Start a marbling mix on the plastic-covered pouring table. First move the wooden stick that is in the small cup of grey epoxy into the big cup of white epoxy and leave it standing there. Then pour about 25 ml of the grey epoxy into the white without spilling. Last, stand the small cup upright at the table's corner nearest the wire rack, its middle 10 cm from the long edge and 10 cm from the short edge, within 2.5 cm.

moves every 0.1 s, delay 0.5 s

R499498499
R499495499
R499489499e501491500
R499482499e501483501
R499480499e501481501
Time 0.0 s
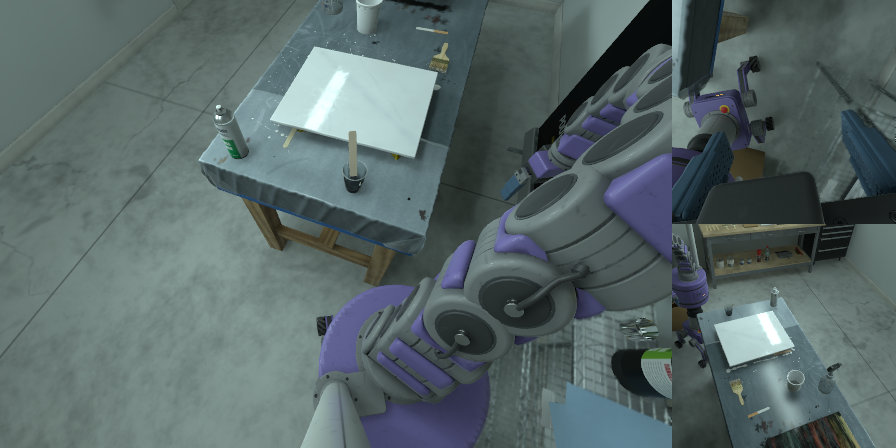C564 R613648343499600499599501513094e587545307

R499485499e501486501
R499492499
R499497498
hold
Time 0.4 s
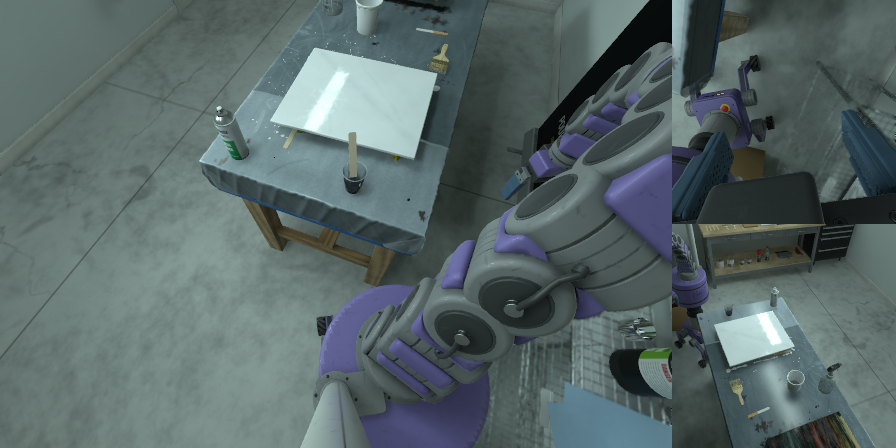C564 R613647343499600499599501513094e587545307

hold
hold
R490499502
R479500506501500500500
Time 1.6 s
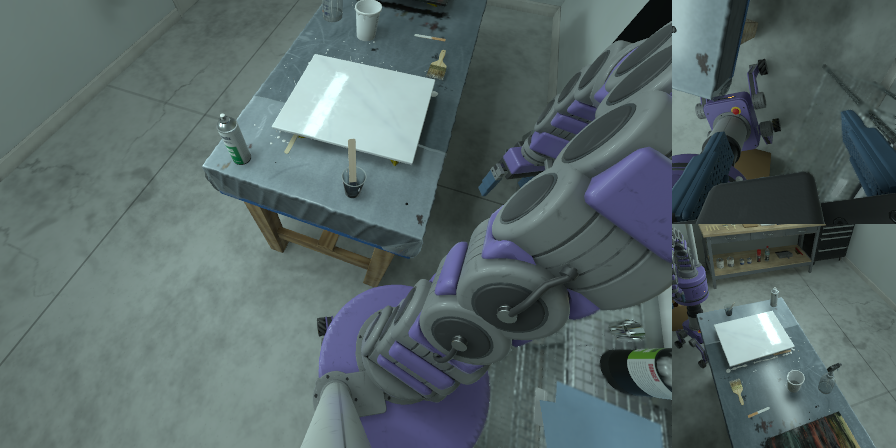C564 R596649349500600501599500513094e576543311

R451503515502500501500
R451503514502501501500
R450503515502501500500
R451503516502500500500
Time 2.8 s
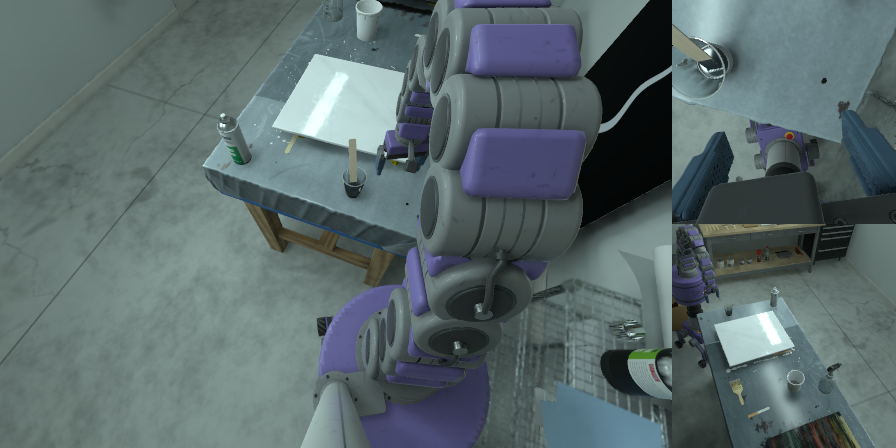C564 R534656370500600507599499511094e531546328

R479500507502500501500
R483500505
R491499502
R497499501
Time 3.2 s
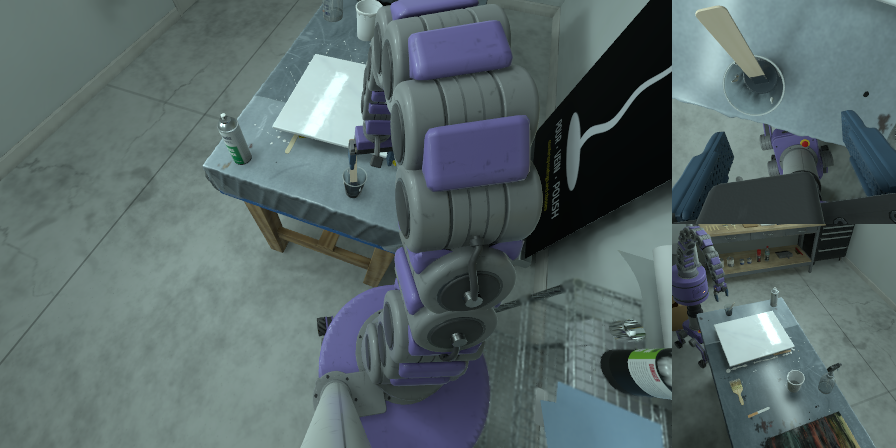C564 R518658375500600509599499511094e518548331

hold
hold
hold
hold
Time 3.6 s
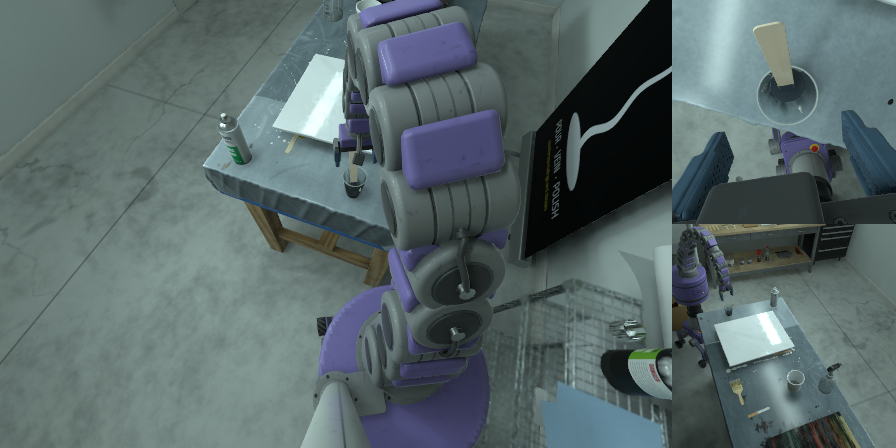C564 R511658378499599511599500511094e513550332

R502498498
R503497498
hold
R501498499
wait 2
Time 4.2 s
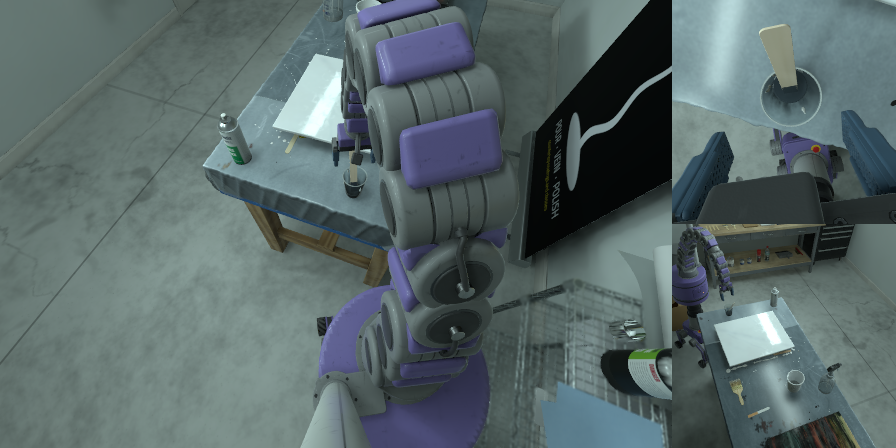C564 R510658378499599511599500511094e513550332

R503509500
R504520500
R505530501
R505535502500501500500
R503535502
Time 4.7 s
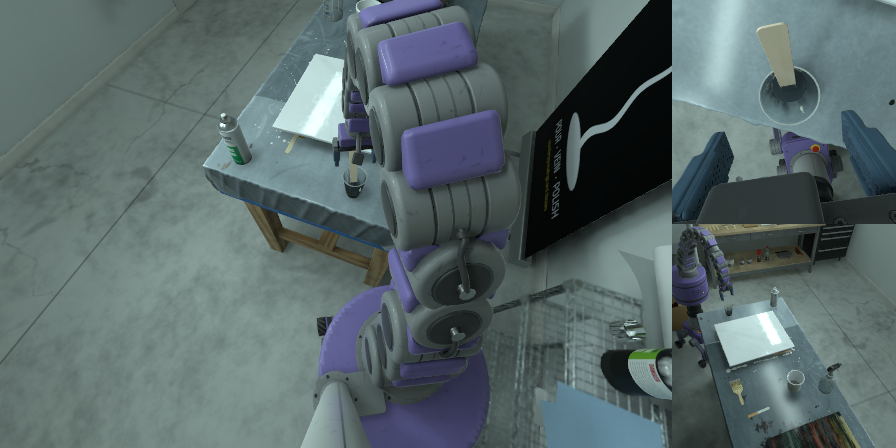C564 R511658377499599511599500511094e513549331

R501531503
R501528501
R501523501
R500516501
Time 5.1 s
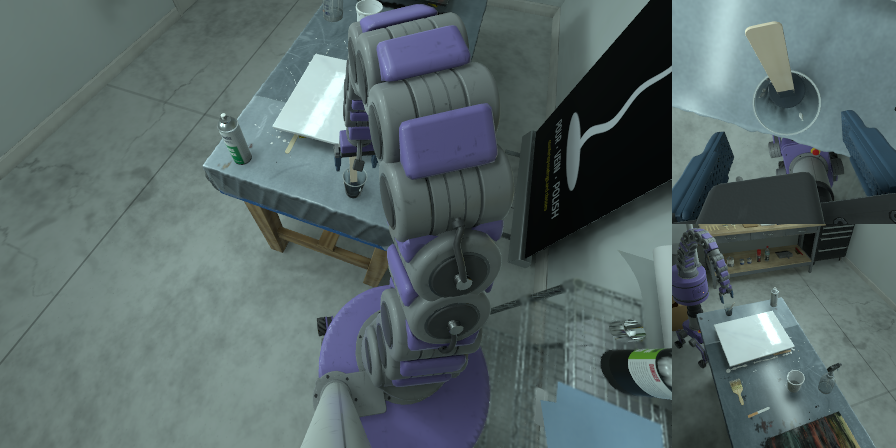C564 R512669378499599510599500510094e514558338

R500511499
R501506499
R501501499
hold
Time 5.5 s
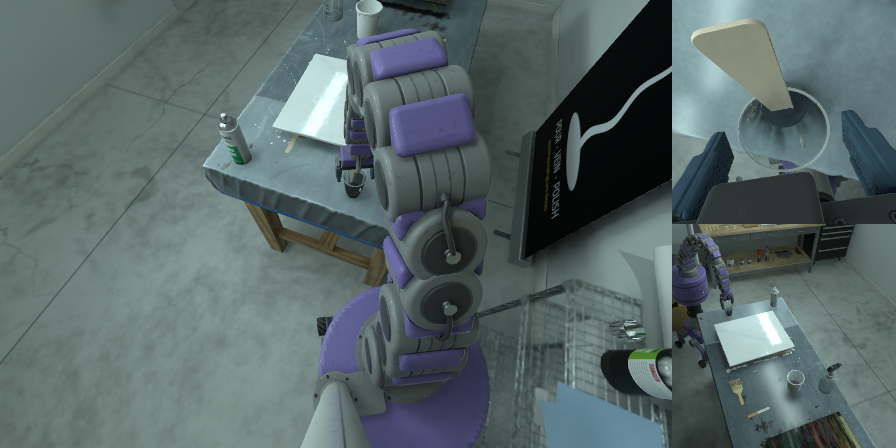C564 R513683379499599510600500510094e514568344

hold
R500498499500500500497
R501499499500500500496
R501499499500500500497
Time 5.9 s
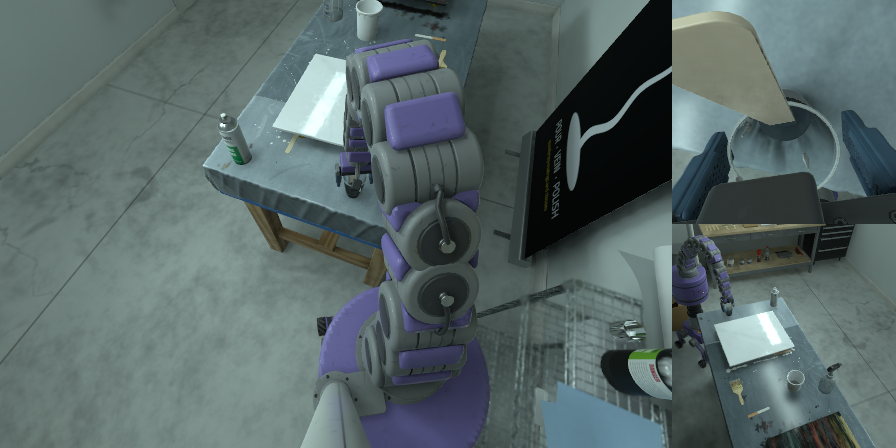C564 R512687380499599510600500510094e514570346

hold
R501498499500500500497
hold
R500499499500500500497
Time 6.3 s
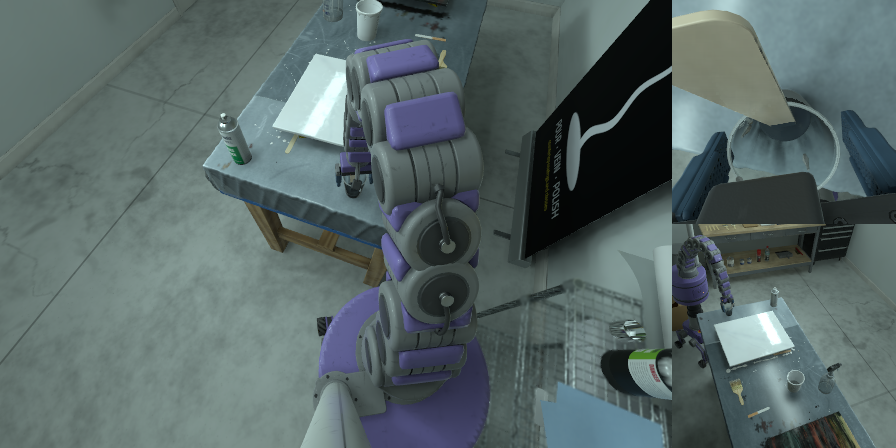C564 R512687380499599510600500510090e514570346

hold
R501498500500500500497
hold
R501499499500500500497
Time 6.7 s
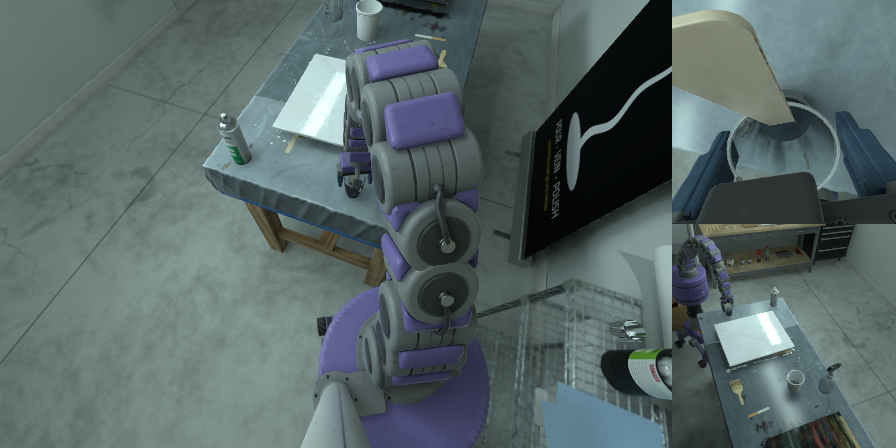C564 R512687380499599510600500510085e514570346

hold
R500499499500500500497
hold
hold
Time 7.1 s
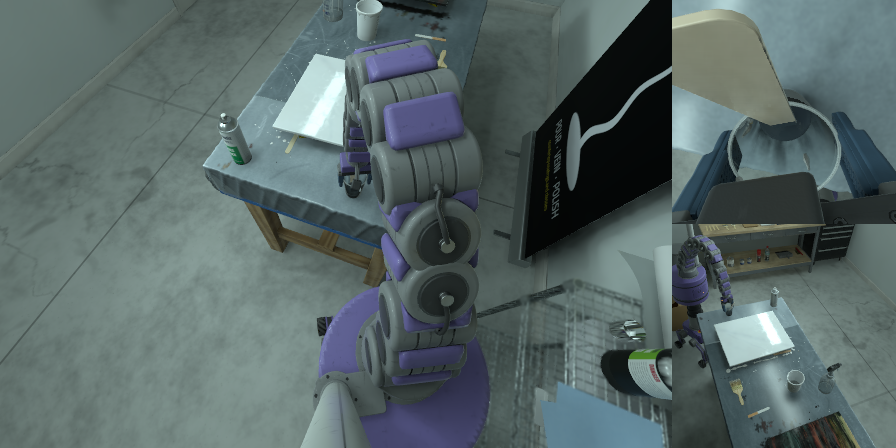C564 R512687380499599510600500510079e514570346

R501499499
hold
hold
R501494499
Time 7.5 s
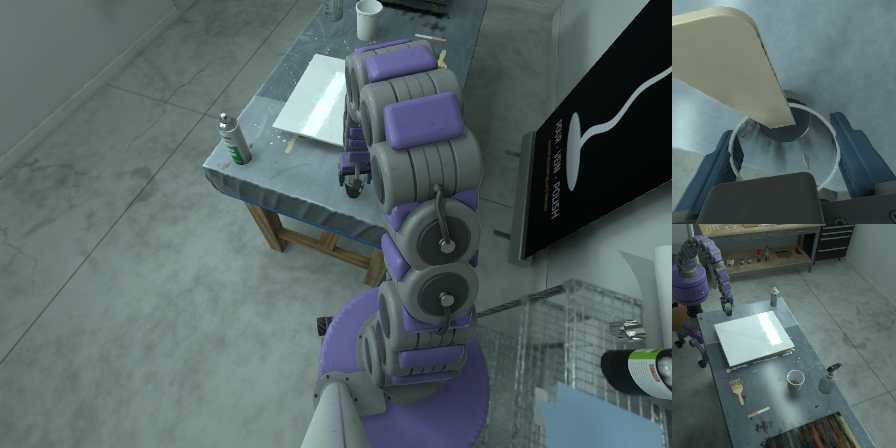C564 R512687380499599510600500510075e514570346

R502488499
R501481499
R501477498
R501472499
R501467500501500501500
R501462500
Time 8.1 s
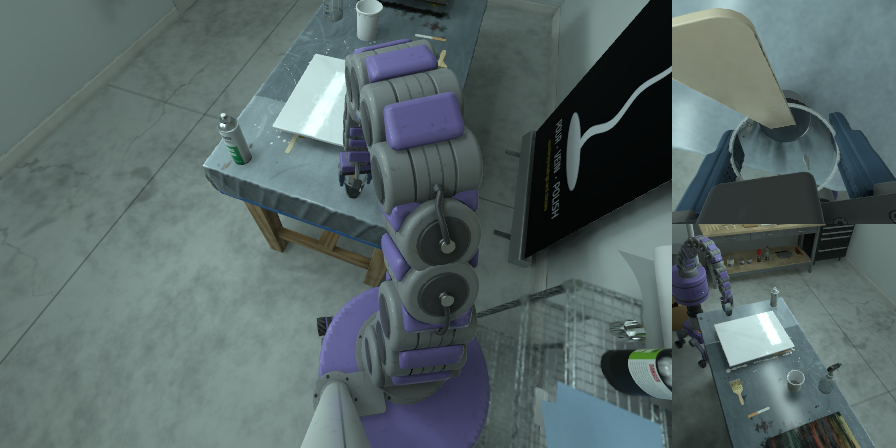C564 R512686380499599510600500510075e514568345

R501460498
R501458500500500499497
R501458499500500499496
R501462499500500500508
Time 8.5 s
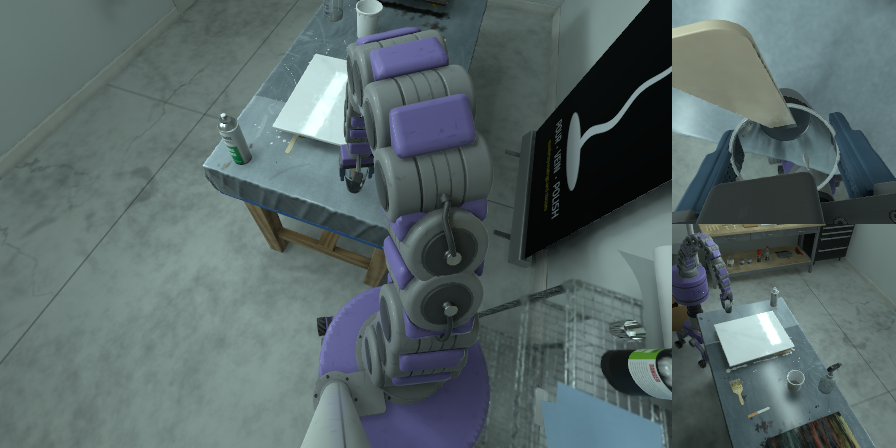C564 R513675380499599510600500510075e515560340

R501465499
R502467500
R501471499
R501474500
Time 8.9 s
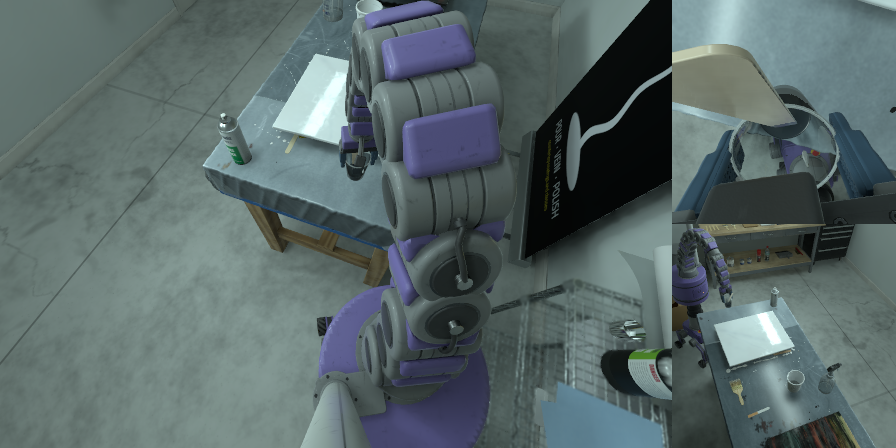C564 R513658380499599511600500510074e515548332

R501477499
R501479499
R501482499
R502485499
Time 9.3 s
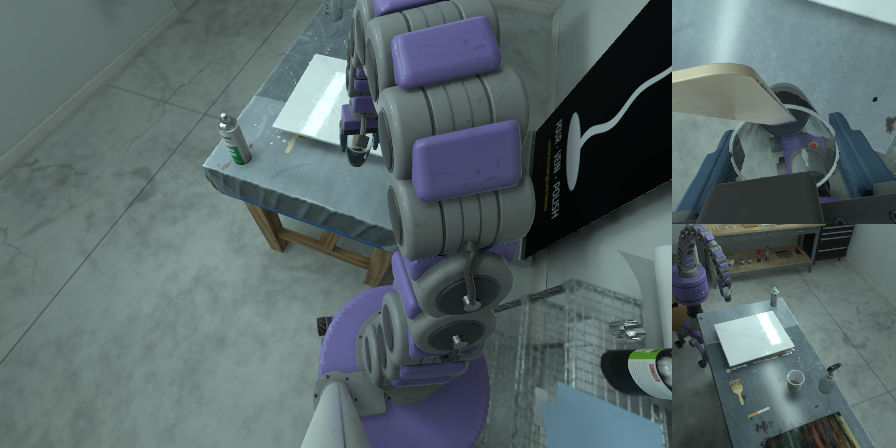C564 R513643380499599511600500510074e516541326

R502487500
R501492500
hold
hold
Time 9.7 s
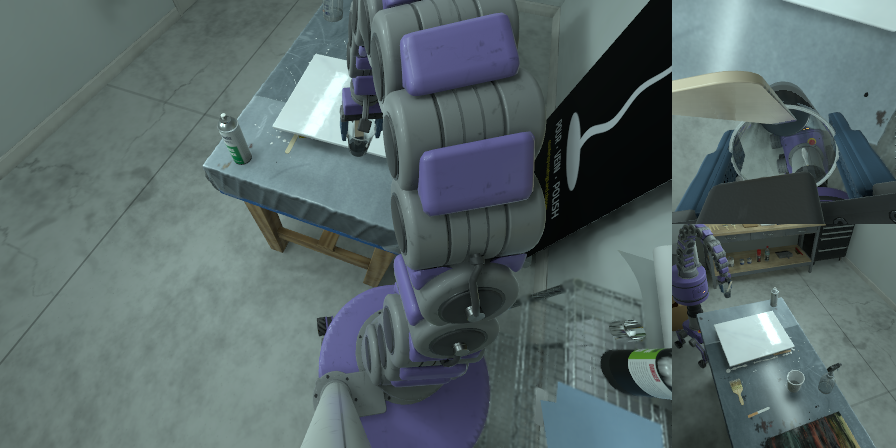C564 R513634380499599511600500510074e516536323

hold
hold
B501502499
R501498499 B502506498
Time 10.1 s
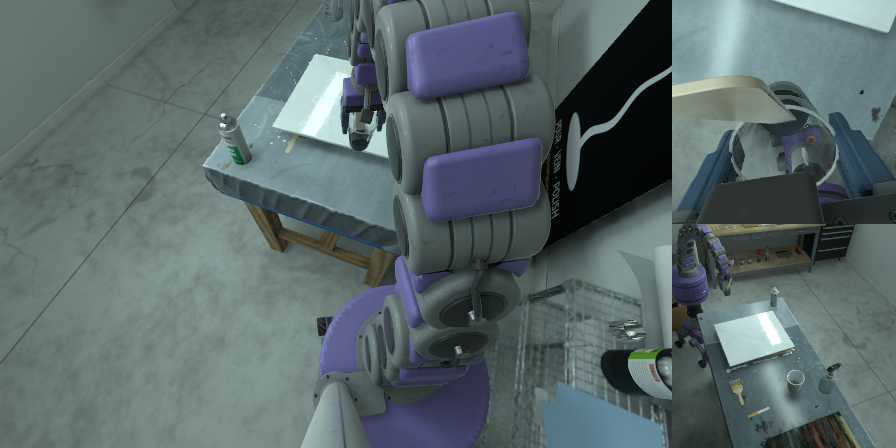C564 R513630380499599511600500510074e517535322

B503511496
B505515495
B507520493
B508524492
B509527491
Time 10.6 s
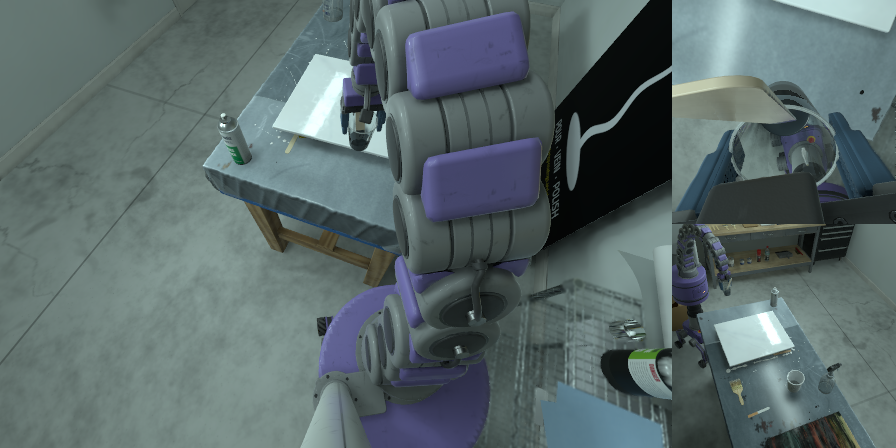C564 R513630380499599511600500510074e515535323

B511531489
B513535487
B514538486
B515542485
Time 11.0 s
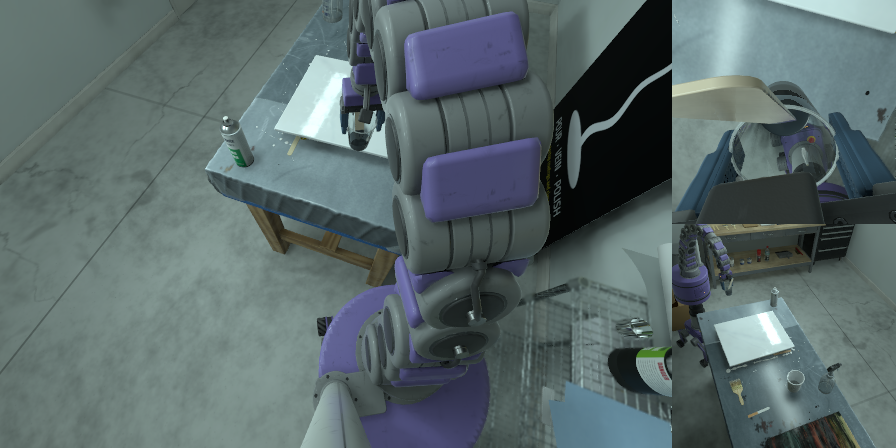C564 R512630380499599511600500510074e513535322

R499498498 B516546484
B517549483
B518551482
B519554481
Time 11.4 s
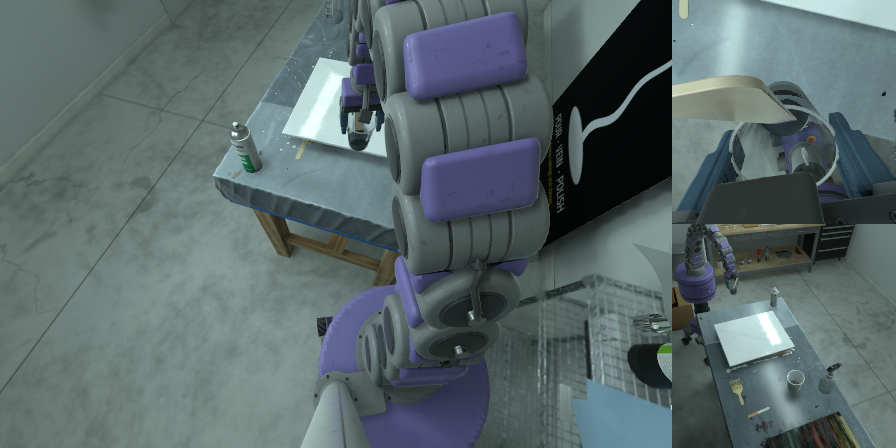C564 R512630380499599511599500510074e513535323

B520557480
B522560479
B523562478
B523564477
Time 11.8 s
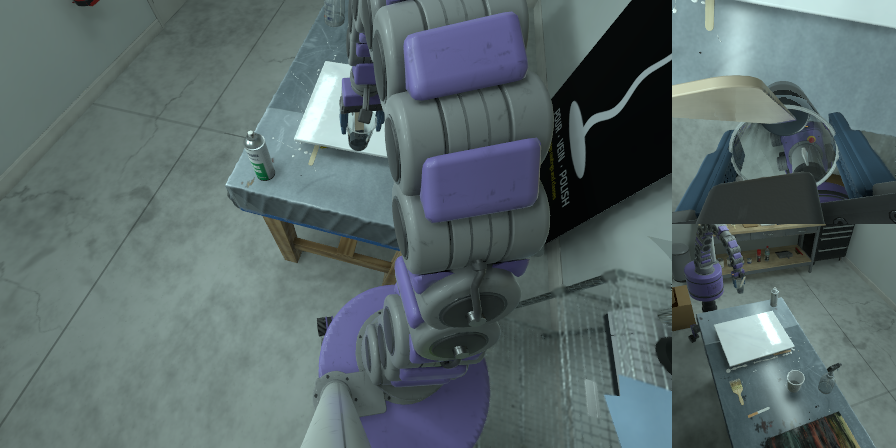C564 R512630380499599511600500510074e512535323

B523565477
B524566477
B524568476
B525569475
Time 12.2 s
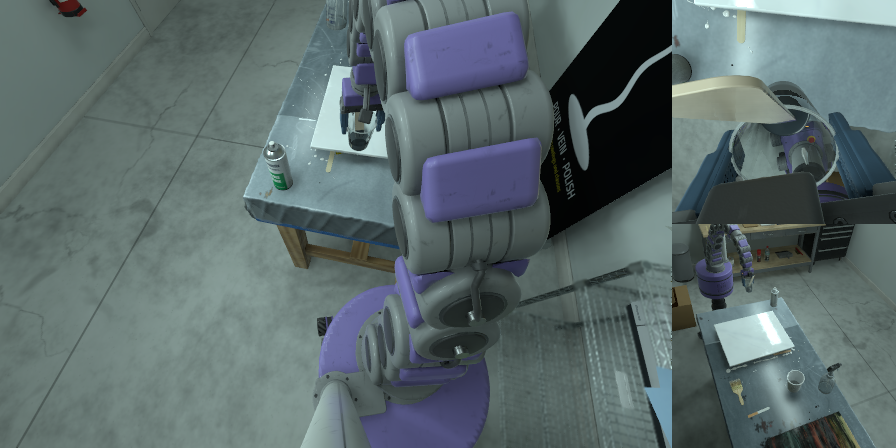C564 R512630380499599511600500510074e512535323

B525569475
B525570476
B525570476
B525570475
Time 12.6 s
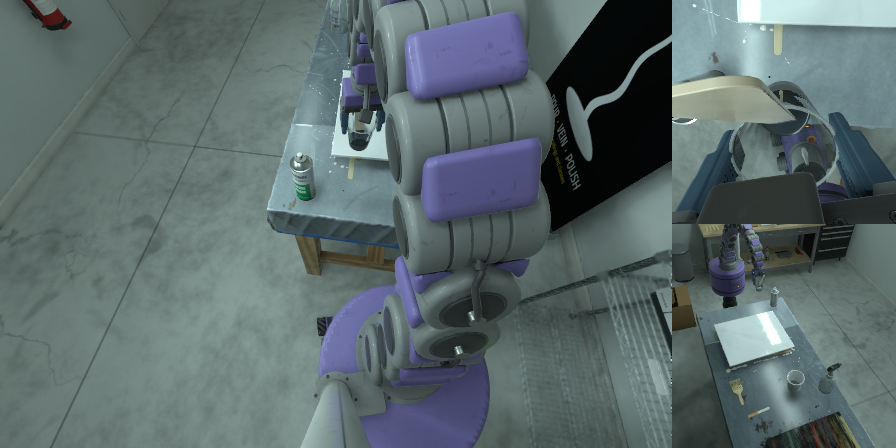C564 R513630380499599511600500510074e512535323

B525569475
B525569476
B525568476
B524567476
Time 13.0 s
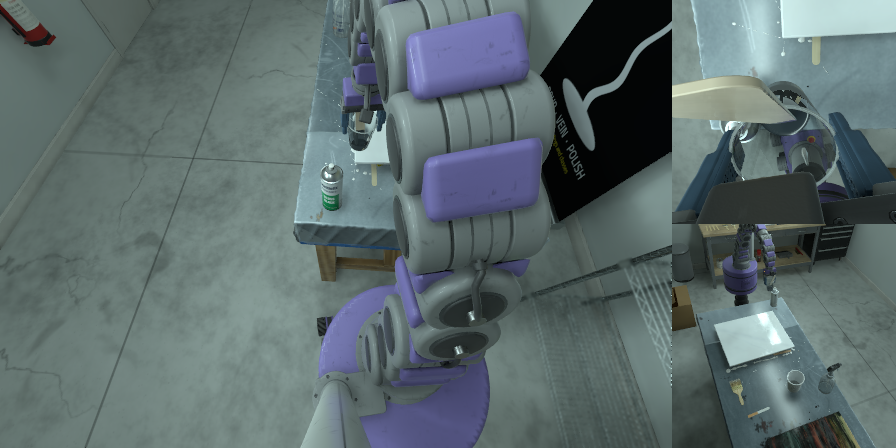C564 R513630380499599511600500510074e513535323

B524565477
B523563478
B522561478
B521559479
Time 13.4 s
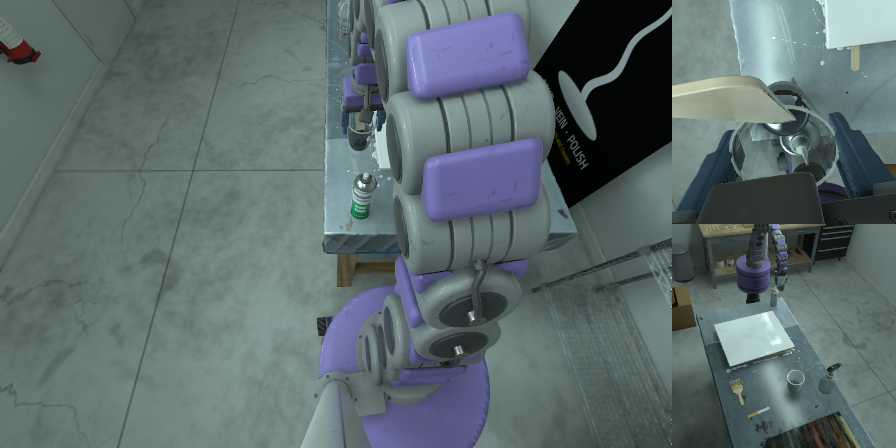C564 R513630380499599511600500510074e513535323

B520557480
B519554481
B518551482
B517548483
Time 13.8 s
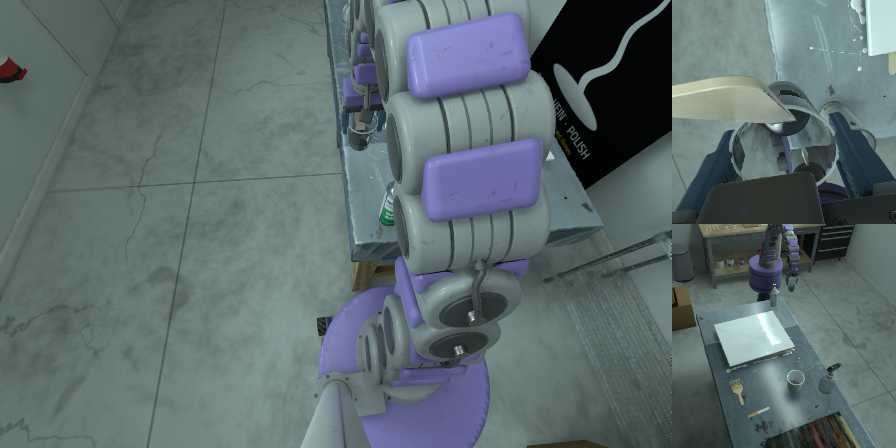C564 R513630380499599511600500510074e514535323

B516545484
B515542485
B514538486
B512534488
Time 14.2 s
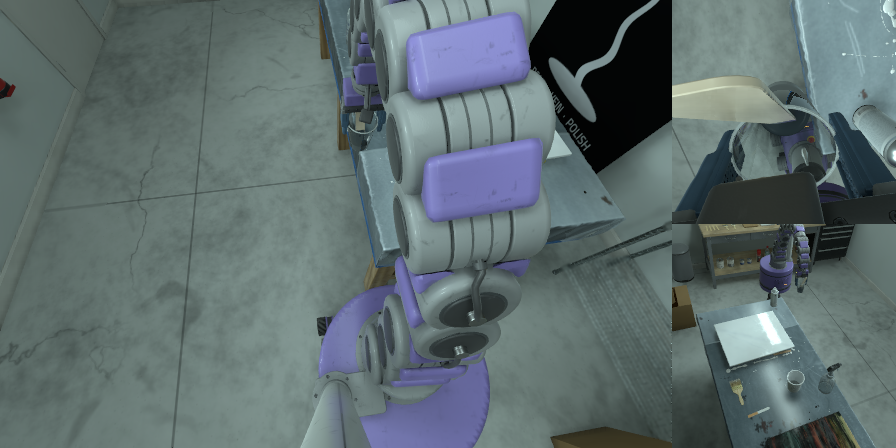C564 R513630380499599511600500510074e515535323

B510531490
B509527491
B508522492
B507518493
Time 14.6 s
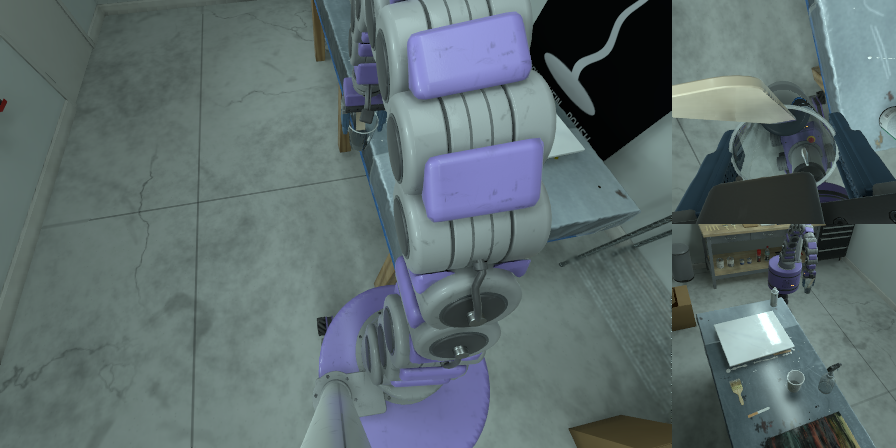C564 R513630380499599511600500510074e516535323

B505514495
B503510497
B502506498
B501503498
